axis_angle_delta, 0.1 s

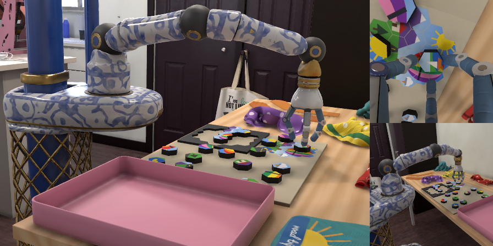R 688 -90 49, 1 1 -100, 87 -50 1, 51, tips 0 -33 146, 29 17 146, -29 17 147. Base. Camera 565 -1330 382, -18 95 -24, 98 19 3

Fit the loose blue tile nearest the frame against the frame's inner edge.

position: 0.0 0.0 -0.1; rotation: -0.52 -0.78 0.35 0.1; gripper: 4.9; thumb: 0.0 0.2 0.0; index: -0.2 -0.1 0.0; middle: 0.3 -0.2 0.0
base: 0.0 0.0 0.0
